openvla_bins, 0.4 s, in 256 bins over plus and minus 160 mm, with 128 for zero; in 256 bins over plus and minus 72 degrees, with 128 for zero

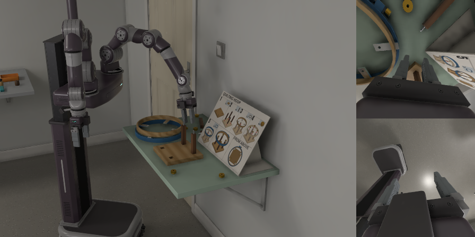R -443 96 1987, 1 93 37, -21 37 -91, 94. L 58 13 2316, 14 97 21, 82 1 -57, 35. Base. Camera 972, -1 -93 -37

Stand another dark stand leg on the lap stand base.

128 128 128 128 128 128 255 148 127 144 145 148 123 95 128 128 128
